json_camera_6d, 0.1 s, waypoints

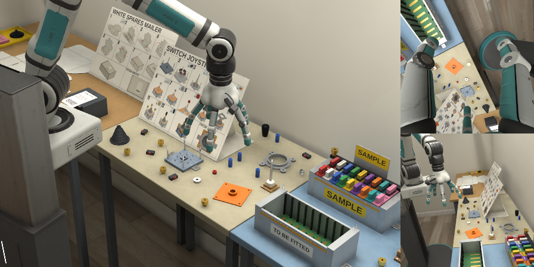R 53 -8 1775, 0 86 52, -81 -31 50, 158, tips 0 -90 147, 85 -28 147, 53 73 147, -53 73 147, -85 -28 147. Base. Camera 2034, 0 -86 -52
{"arm": {"position": [0.053, -0.008, 1.775], "rotation": [-0.590, 0.417, -0.692, -0.808, -0.308, 0.503], "gripper": 0.158, "thumb": [0.000, -0.090, 0.147], "index": [0.085, -0.028, 0.147], "middle": [0.053, 0.073, 0.147], "ring": [-0.053, 0.073, 0.147], "little": [-0.085, -0.028, 0.147]}, "base": [0.000, 0.000, 0.000]}

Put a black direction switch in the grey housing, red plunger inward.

{"arm": {"position": [0.053, -0.008, 1.775], "rotation": [-0.590, 0.417, -0.692, -0.808, -0.308, 0.503], "gripper": 0.158, "thumb": [0.000, -0.090, 0.147], "index": [0.085, -0.028, 0.147], "middle": [0.053, 0.073, 0.147], "ring": [-0.053, 0.073, 0.147], "little": [-0.085, -0.028, 0.147]}, "base": [0.002, -0.084, 0.000]}
